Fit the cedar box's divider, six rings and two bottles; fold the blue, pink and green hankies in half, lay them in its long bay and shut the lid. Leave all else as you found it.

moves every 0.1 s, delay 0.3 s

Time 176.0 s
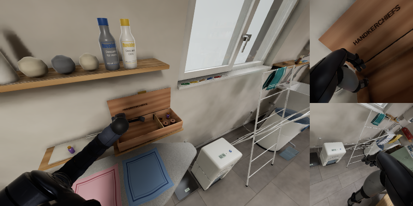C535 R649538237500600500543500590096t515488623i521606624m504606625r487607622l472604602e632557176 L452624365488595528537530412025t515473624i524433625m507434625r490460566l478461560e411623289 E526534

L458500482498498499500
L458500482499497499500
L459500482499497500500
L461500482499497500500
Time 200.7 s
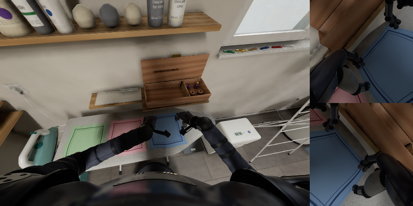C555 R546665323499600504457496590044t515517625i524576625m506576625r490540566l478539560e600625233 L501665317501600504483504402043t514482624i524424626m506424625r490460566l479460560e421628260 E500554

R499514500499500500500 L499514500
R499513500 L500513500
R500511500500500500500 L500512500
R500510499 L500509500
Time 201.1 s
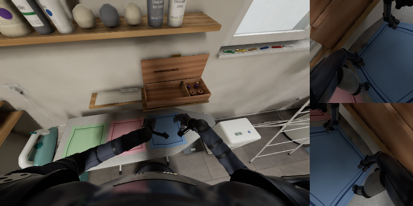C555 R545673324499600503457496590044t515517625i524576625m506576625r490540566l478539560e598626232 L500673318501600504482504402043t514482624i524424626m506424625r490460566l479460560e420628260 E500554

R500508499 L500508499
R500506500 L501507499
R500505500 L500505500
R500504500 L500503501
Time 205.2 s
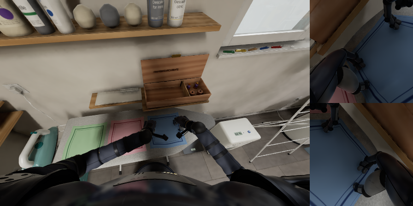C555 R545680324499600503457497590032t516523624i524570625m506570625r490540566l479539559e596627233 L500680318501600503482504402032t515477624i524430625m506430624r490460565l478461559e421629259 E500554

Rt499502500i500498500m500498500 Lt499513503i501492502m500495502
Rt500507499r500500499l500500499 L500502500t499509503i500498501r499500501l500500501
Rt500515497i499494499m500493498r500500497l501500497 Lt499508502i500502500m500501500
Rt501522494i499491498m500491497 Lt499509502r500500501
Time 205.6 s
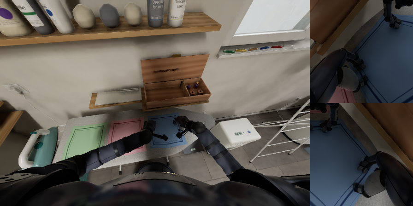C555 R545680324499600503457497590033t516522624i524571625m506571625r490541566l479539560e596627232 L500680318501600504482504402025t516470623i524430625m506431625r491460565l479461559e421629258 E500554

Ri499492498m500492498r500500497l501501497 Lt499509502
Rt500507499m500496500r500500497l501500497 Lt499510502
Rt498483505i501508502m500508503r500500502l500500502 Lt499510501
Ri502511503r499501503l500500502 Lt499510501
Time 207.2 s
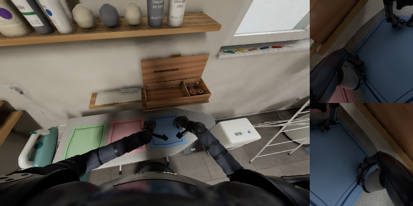C555 R545680324498600503457497590008t516540622i523562624m506563624r490540562l479540556e596627232 L500680318501600504482504402011t516463623i523437625m506437624r491460565l479461558e421629258 E500554

Rt499489502 Lt499511502
Rt499488502i500499500 Lt499511502i500499500
Lt499511502i499501500
Rt499489501 Li499503499
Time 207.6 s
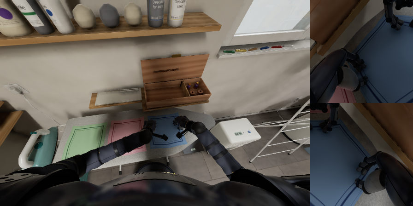C555 R545680324498600503457496590018t516533624i524567626m506565625r490540566l479539559e596627232 L500680318501600504482504402020t515468624i525432626m506435625r491460566l479461560e421629258 E500554

Rt499489501 Lt499511501i499503499
R501501498t498489501 L500501498
R501498498t498488501i500502499m500503500 L500498497t499513501i500499500m500497500
R501496499t498489501 L500497498t498511501
R501496500i500504500m500504500 L500496500499500500500t499507500i500496500m500496500
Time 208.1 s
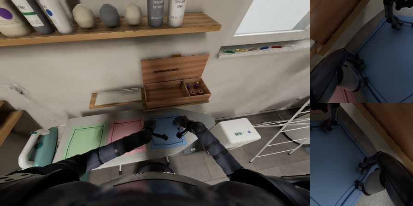C555 R545680324498600503457496590022t516528624i524566626m506565625r490540566l479539559e596627232 L500679318501600504482504402023t516472624i524434625m506435625r491460566l479461560e421629258 E500554

R500497500t500502500i500504501m500504501 Lt500498500i500496500m500497500
Ri500505500m500505500 Lt501496499i500496500m500496500
Rt501503499i500504500m500504500 Lt501497499i500496500m500496500
hold
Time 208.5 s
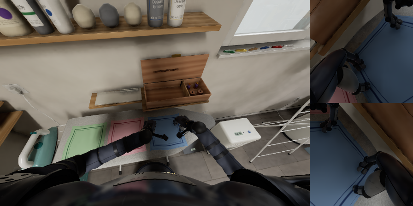C555 R545678323499600503457497590037t514517625i524569625m506569625r490540566l479539559e597627232 L500678317501600503482503402038t514484625i524431625m506431625r491460566l479461560e421628258 E500554

hold
Rt500498500i499502500m500502500 Lt500502500i500497500m500497500
Rt500497500i499503500m500503500 Lt500503500i500497500m500497500
Ri500503500m500503500
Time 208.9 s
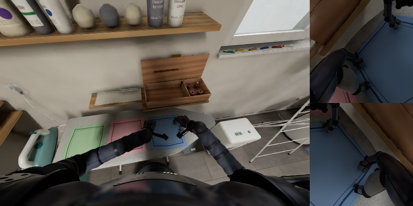C555 R545678323499600503457497590038t515520624i524573625m506573625r490540566l479539559e597627232 L500678317501600503482503402039t515480624i524426625m506427625r491460566l479461560e421628258 E500554

hold
Rt500497500i500502500m500502500 Lt500502500i500498500m500498500
Rt500496500i500503500m500503500 Lt500503500i500497500m500496500
Li500497500m500497500
hold
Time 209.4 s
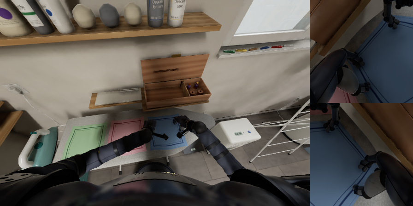C555 R545678323498600503457497590044t515517624i524577625m506577625r490540566l479539559e597627232 L500678317501600503482503402045t515483624i524424625m506424625r491460566l479461560e421628258 E500554

Rt500498500i500502500m500502500 Lt500502500i500498500m500498500
Rt500497500i500504500m500503500 Lt500504500i500497500m500497500
Ri500503500m500503500 Li500497500
hold
Rt500498500i500501500m500502500 Lt500502500i500498500m500498500
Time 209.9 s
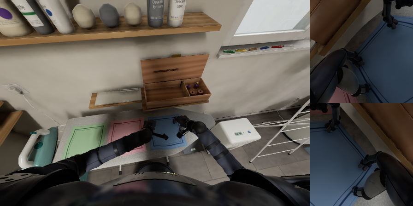C555 R545678323498600503457497590052t515513624i524580625m506580625r490540566l479539559e597627232 L500678317501600503482503402052t515486624i524420625m506419625r491460566l479461560e421628258 E500554

Rt500496500i500503500m500503500 Lt500503500i500497500m500497500
Lm500497500
hold
Ri500502500m500502500 Lt500502500i500498500m500498500
Rt501497500i500504500m500503500 Lt500503500i500497500m500497500
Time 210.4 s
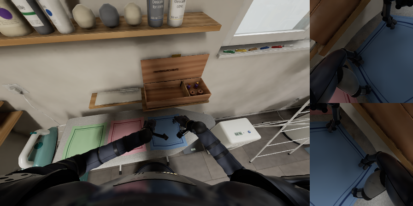C555 R545678323498600503457497590061t514509624i524584625m506585625r490540566l479539559e597627232 L500678317501600503482503402061t515491624i524415625m506415625r491460566l479461560e421628258 E500554

Ri500503500m500503500 Li500497500m500497500
hold
Rt500498500i500501500m500502500 Lt500502500i500498500m500498500
Rt500496500i500503500m500503500 Lt500504500i500497500m500497500
Rm500503500 Li500497500
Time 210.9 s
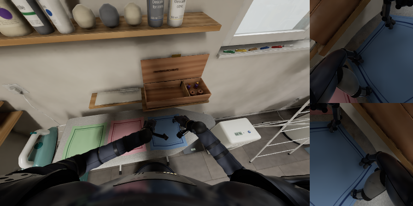C555 R545678323498600503457497590068t515506624i524588626m506588625r490540566l479539559e597627232 L500678317501600503482503402068t515494624i524412625m506412625r491460566l479461560e421628258 E500554

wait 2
R500501500499500499500
R500502500 L500502500499500501500
R500503500 L500503500
R500504500 L500503500
R500503500 L500503499
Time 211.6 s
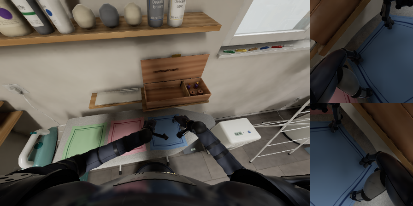C555 R545678323499600502456498590075t515502624i524591626m507592625r490540566l479539559e597627232 L500678317501600503482503402075t515498624i524408626m506409625r491460566l479461560e421628258 E500554

R500502500 L500502499
L500501500
Lt501500500
hold
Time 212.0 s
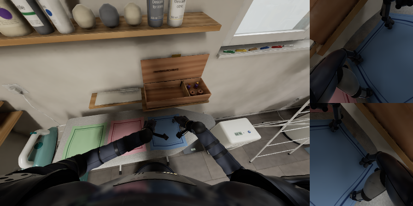C555 R545680323499600502456498590075t515502624i524591626m507592625r490540566l479539559e596627232 L500680317500600502482502402074t514498624i524408626m506409625r491460566l479461560e422629258 E500554

Rt500501501
Lt501500501
R500500499 L500499499
R501498498 L500498498
R502498495500501500500 L501498496500501500500
R502499492 L502499494
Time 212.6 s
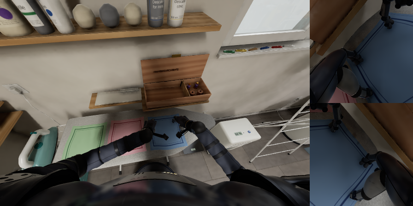C555 R545680323500600502456498590074t515502625i524591626m507592625r490540566l479539559e596627232 L500680317500600502482502402075t515498625i524408626m506409625r491460566l479461560e422629258 E500554

R501501493500501500500 L501501495500501500500
R500502497t500499499 L500502498
R499503499 L500503500
R499503500 L500503501t500500499
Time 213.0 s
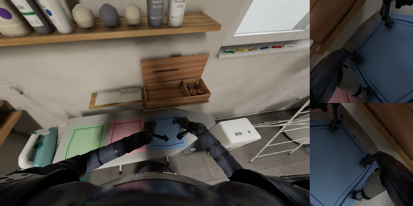C555 R546679321500600502458498591074t515502625i524591626m507592625r490540566l479539559e597627230 L501679315500600502481502402075t515498625i524408626m506409625r491460566l479461560e421629257 E500554

R500503500 L500503500
hold
Rt501501501 Lt500499500
hold
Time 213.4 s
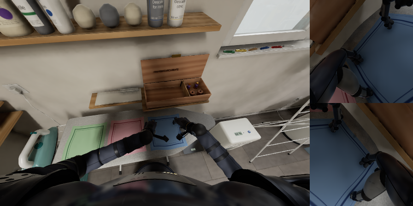C555 R545680321500600502458498591075t514501624i524591626m507592625r490540566l479539559e597627230 L501680315500600501481501402075t515499624i524408626m506409625r491460566l479461560e421629257 E500554

Rt501503501i500499500m500498500 Lt500497500i500502500m500502500
Rt501507500i500498500m500497500 Lt500493501r500500499
Rt501517500i499493501m500493500r500500497l500501498 Lt501489501i500504500m500505500r499500497l500500498
Rt502526498i499489500m500489499l501500497 Lt501486501i500504500m500506500l501500497
Ri499490500r500500497l501501497 Lt501490500m500503500r500500497
Rt501515498i500494499m500494499r500500497l501501497 Lt501502500i500498500m500497500r500500502l500500502
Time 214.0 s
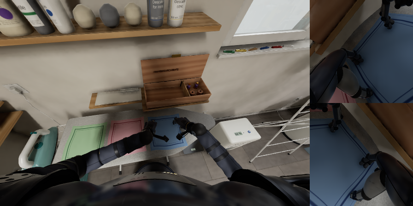C555 R546680321500600501458499591072t514503624i524590626m506590625r490540566l479539559e597627230 L501680315500600501481501402073t515498624i524410625m506409625r490460566l479461559e422629258 E500554

Rt501505499i500497499m500497499l500500498 L499503503t501502500i500499500m500498500r500500502l500500502
Rt500495501i500501500m500501501r500500501l501500501 Li500499500r500500502
Rt500487501i501507500m500507501r500501503l500499503 Lr500500501l500500501
Rt499483501i501510500m500510501r500500504l500499503
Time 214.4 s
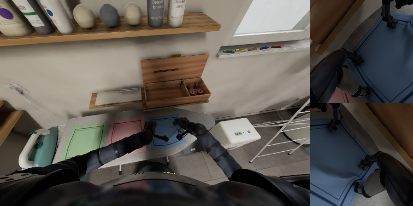C555 R546680321500600501458499591040t515524623i523579625m506579624r490540562l479540555e597627230 L501680315500600501481501402068t515495624i524412626m506412625r490460564l479461558e422629258 E500554

Rt499482501l500500502
Rt499483500r500500502l500500502 L499503500501500500500t500499500
Rt500486500 Lt500498500
Rt500488499
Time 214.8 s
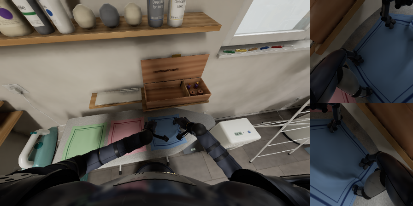C555 R545680321500600502458498591060t515513624i524587625m506587625r491540565l479539558e597627230 L501680315500600501481501402069t515496624i524412626m506412625r490460566l479461560e422629258 E500554

Rt500496500i500498500m500498500 Lt500496500i500502500m500502500
Rt501508500i500496500m500497500r500500499 Lt500494500m500503500
Rt501521500i499491500m500492499r500500497l500501498 Lt500497500i500501500m500502500
Rt502532497i499486500m500487498l501500497 Lt500493500i500503500m500503500l500500499
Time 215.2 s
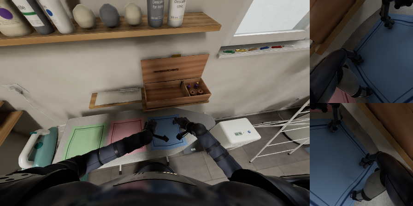C555 R545680321500600502458498591071t515502624i524588625m506588625r491540566l479539559e597627230 L501680315500600501481501402069t515496624i524412625m506412625r490460566l479461560e421629258 E500554

Ri499488499m500489498r500500497l501500497 Lt501486500i499506500m500506500r500500497l501500497
Rt501517497m500493499 Lt501482499i499508499m500507499
Rt500501500i500499500m500499501l500501499 L499502502t501480499i499508500m500507499r500500497l501499497
R500501500t499487503i501506501m500506502r499500502l500500501 Lt501501500i501497500m500497500r500500502l500500502
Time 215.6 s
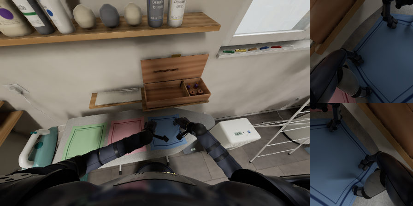C555 R546680321500600501458499591039t515523624i523576625m506577624r491540563l479539557e597627230 L501680315500600501481501402064t515494624i524415625m506415625r490460566l478461559e421629258 E500554

Rt499479503i501511501m500510502l500500503 Lt500509501i501494501m500494501r500500502l500500502
Rt499479502i501511501m500509501l500499503 Lt500513501i501494500r500500502
Rt499480501i500506500r500500502l500500502 Lt500512500r500500501l500500501
Rt500483500 Lt500511500
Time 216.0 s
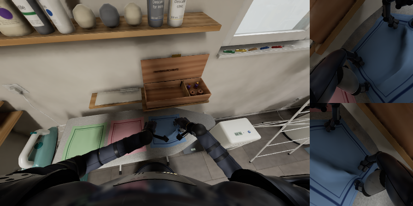C555 R545680321499600502458498591034t516528623i523576625m506577625r490540563l479539557e597627229 L501680315500600502481502402048t515482624i523420625m506419625r490460564l479461558e421629257 E500554

Rt500485499
R500500500t500488499 L500500500t501506500
hold
Rt500499500
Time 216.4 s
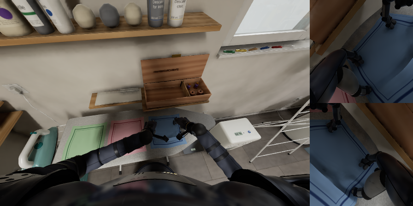C555 R545680321500600502458498591060t515509624i524584625m507584625r490540566l479539559e597627230 L501680315500600502481502402062t514492625i524416625m506416625r490460566l479461559e422629257 E500554

Rt500507501 Lt500497500
Rt500508501 Lt500495500
Rt501512501i500494500m500494499r500500499l500500499 Li500505500m500505500
R500501500500501500500t501519499i499489499m500489498r500500497l500500497 L500501501t500495500
